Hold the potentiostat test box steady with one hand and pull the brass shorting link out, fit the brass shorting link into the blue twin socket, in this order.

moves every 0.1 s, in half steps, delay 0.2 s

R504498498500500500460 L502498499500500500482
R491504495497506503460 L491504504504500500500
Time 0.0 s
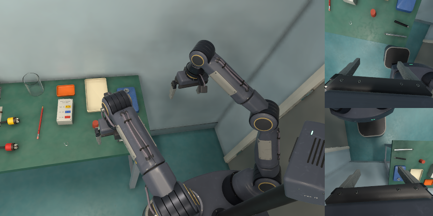C557 R557697392500600500405500468110e620669357 L493711345500600500595500532110e535659279

R474514490492514506460 L474514511511502504500
R456522485486522508500 L453526521518504505500
R445528481483528512500 L435534531527506506500
R443530480484530514460 L424540536532506508500
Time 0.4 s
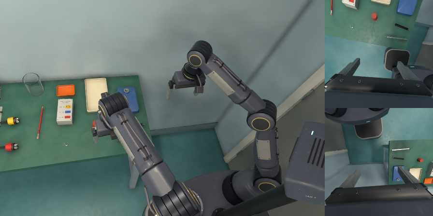C557 R552699391497600496403496475103e618670358 L489713347499600505595500531103e535659280

R440528479482530514460 L415546540535506509500
R441528481482530514460 L413546541535506510500
R439528481482530514463 L410546543537506510500
R439528481482530514500 L410544543537508510500
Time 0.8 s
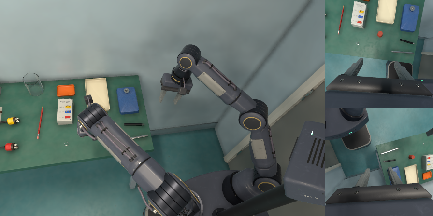C557 R539706387485598485401485499045e613674360 L471723356495596528597497526092e532659285

R439528481482530514500 L410542543537508510500
R441528481483530512500 L412542539535506510500
R441526481483530512500 L419540534533504509500
R439528481482530514500 L428540535533504509500
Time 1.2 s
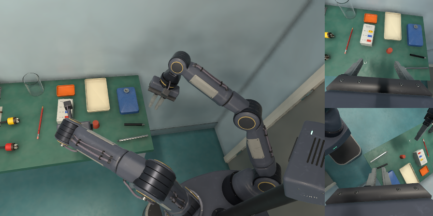C557 R523713383470592476407477527015e609678362 L449735366491583555598498519092e520664297

R440526483482530514500 L439540536530504508500
R442526482482530514500 L455540531525504506500
R439528481482532514500 L469542529520504506500
R440526483484532514500 L485542524515502504500
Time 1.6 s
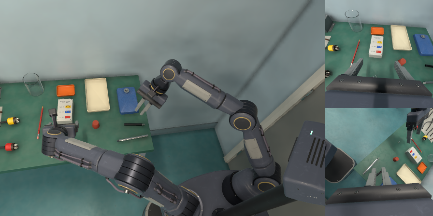C557 R511719379457586473416474548015e607680362 L436743373489571570599499516092e510671301

R440524483484530514500 L496538520
R448522486486526513500 L499532513
R461518491489520509500 L501526513
R480508494494512505500 L502514505
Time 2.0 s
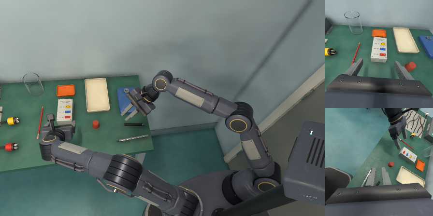C557 R497725376443578474432474569015e604682361 L432752378489564576599500514092e503677303

L503504503
R501498497
hold
L502498499
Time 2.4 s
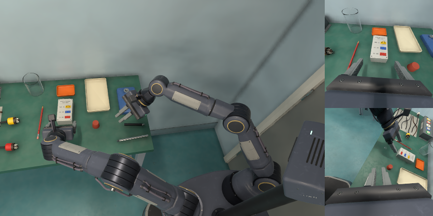C557 R493727375439575475439475575015e602683361 L432755379489564576599500514092e501679304

hold
R504496498
R505496498 L504496498
R505496498
L504496498
hold
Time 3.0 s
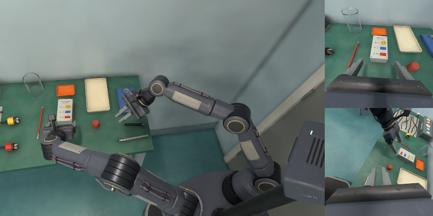C557 R493727375439575475439475575015e602683361 L432755379489564576599500514092e501679304

hold
L500508511
L498520525
L497526532
L499526531
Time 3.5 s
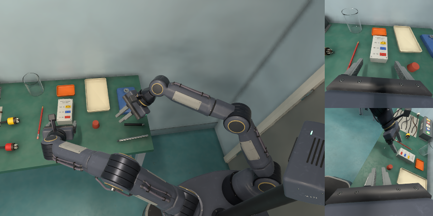C557 R493727375439575475439475575015e602683361 L432756380489564576599500514092e500680305

R504498498 L499522527
L497518523501500502460
L500516520500500500460
L500510515500500500460
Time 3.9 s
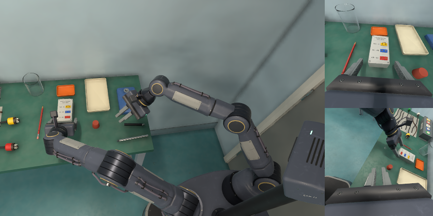C557 R493727375439575475439475575015e602683361 L431762387489564576599500514092e497684309

hold
hold
L504496498500500500460
L502498499500500500460
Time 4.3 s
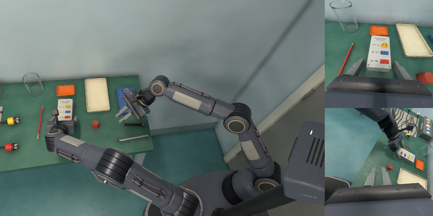C557 R493727375439575475439475575015e602683361 L431765390489564576599500514079e495687311

L502498499500500500490
L502498499500500500490
L502498499500500500490
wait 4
R489504496495508504500 L506486493
R475510494491514509500 L509476487
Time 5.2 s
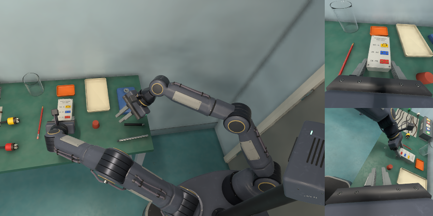C557 R493727375439575475439475575015e602683361 L431765390489564576599500514066e495687311

R469514490489518509500 L522474470501502502500
R466514489491520509500 L534482450503506501500
R462514489488522508500 L541488440503508501500
R460516489487522510500 L539494441503508501500
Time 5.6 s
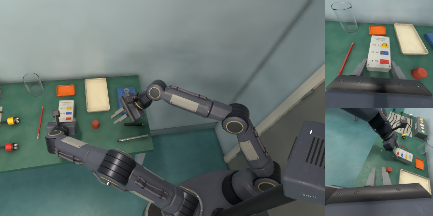C557 R487730373433570477448477583015e601684360 L434762386490565575599500513066e498684309

R461518491487522510500 L538496448502506499500
R461518491487522510500 L536496449502506499500
R461516491489522509500 L533496452502506499500
R461518491489522509500 L532496453502506499500
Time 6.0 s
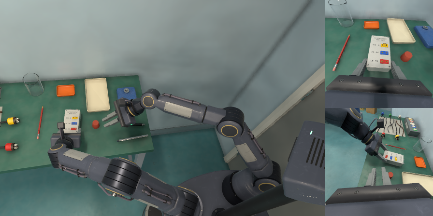C557 R478734371425564482464484592015e597687358 L442762373494565576600500508066e502678300

R461518491487522510500 L530496458501506502500
R462520493487524510500 L527496462501506502500
R464518494490522511500 L524498465
R465522491489520509500 L523500468502504499500
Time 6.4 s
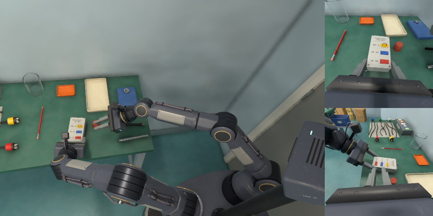C557 R467739370418556491484492598015e590692354 L449762363497565576600501503066e506673295

R469524494491518509500 L521500473
R472526495493516508500 L518500477
R479526496494510505500 L513504481502502499500
R484524498 L509508487
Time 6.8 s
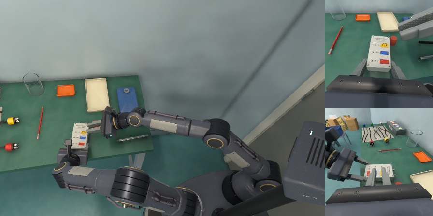C557 R460744368414551498496498600015e586697351 L453762357499565576600500501066e508672293

R487524499500502500500 L506510493
R490520498 L503508497
R494516496501500502500 L502504499503500501500
R496514500
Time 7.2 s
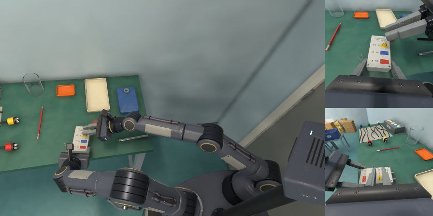C557 R456750368414550500500500600015e582704349 L454765355500564577600500500066e508672292

hold
R501502497
hold
hold
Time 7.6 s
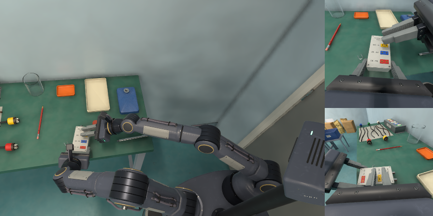C557 R455752368413550500500500600015e581707349 L454765355500564577600500500066e507673292

R502510499
R502520499
R502522499
R502516499
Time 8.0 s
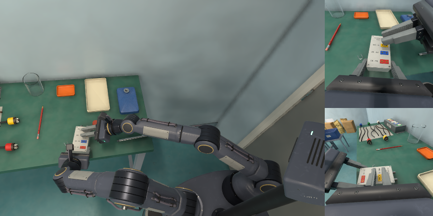C557 R455754368413550500500500600015e580707349 L454765355500564577600500500066e507673292

R503510501
hold
hold
R504498498500500500484
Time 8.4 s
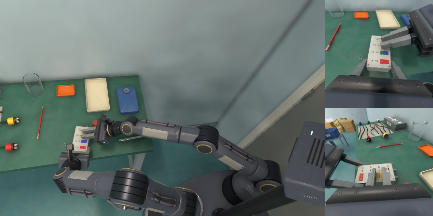C557 R455758368413550500500500600015e580709350 L454765355500564577600500500066e507673292

hold
hold
hold
hold
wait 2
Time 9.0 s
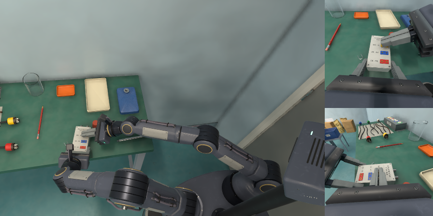C557 R455758368413550500500500600001e580709350 L454765355500564577600500500066e507673292

hold
R502494499
R502490499
R502484499
R502478499
R502476499
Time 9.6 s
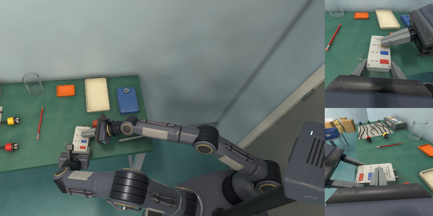C557 R455757368414550500500500600001e580709350 L454765355500563577600500500066e507673292

R504478498
R503488492
R502492486
R503496477
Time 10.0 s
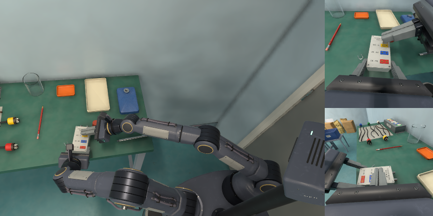C557 R455753368413550500500500600001e580707349 L454765355500564577600500500066e507673292

R504500470
R505506472
R504510480
R501506488
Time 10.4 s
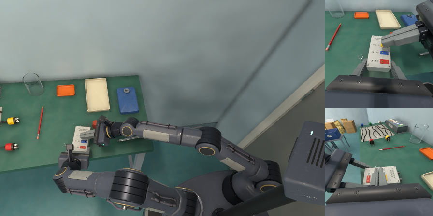C557 R455753363413550500500500600001e580705347 L454765355500564577600500500066e507673292

hold
hold
hold
R504502500
R504504500
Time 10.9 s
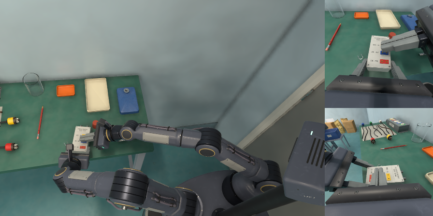C557 R455754361413550500500500600001e580705345 L454765355500564577600500500066e507673292

R503504501
R502506499
R504506498
R504508498
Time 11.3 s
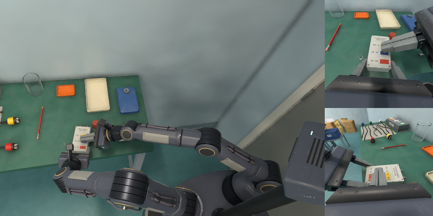C557 R455755362413550500500500600001e580705346 L454765355500564577600500500066e507673292

hold
hold
hold
R504506498
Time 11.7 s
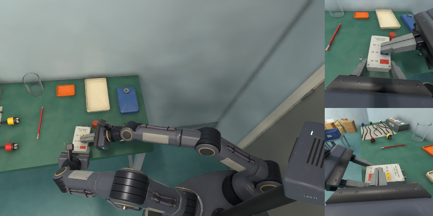C557 R455756361413549500500500600001e580706346 L454765355500564577600500500066e507673292

R504510498
R504512498
R504514498
R504518498
R504520498
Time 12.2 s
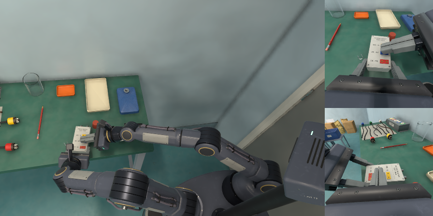C557 R455757361413549500500500600001e580706346 L454765355500564577600500500066e507673292

hold
hold
R504508498
R504504498
R504500498
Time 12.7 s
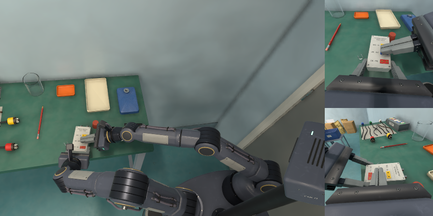C557 R455758361413549500500500600001e580707347 L454765355500564577600500500066e507673292

R504496498
hold
hold
hold
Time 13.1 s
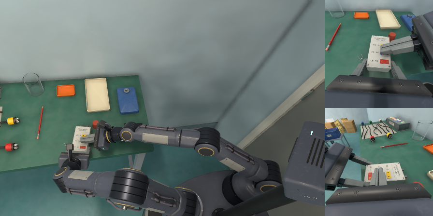C557 R455758361413550500500500600001e580707347 L454765355500564577600500500066e507673292

R504498498
R504500498500500500525
R504502498
hold
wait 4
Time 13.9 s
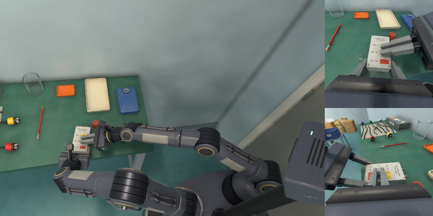C557 R455758361413550500500500600015e580707346 L454765355500564577600500500066e507673292

hold
R513478499
R523460498499500498500
R543448498500500489500
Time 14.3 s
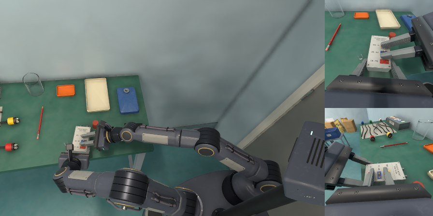C557 R455758361413550500500500600026e580707346 L454765355500564577600500500066e507673292

R565448499500500476500 L502500499
R581446499500500467500 L501490502
R585450499500500465500 L496480511
R574458500499500470500 L482476532503496501500
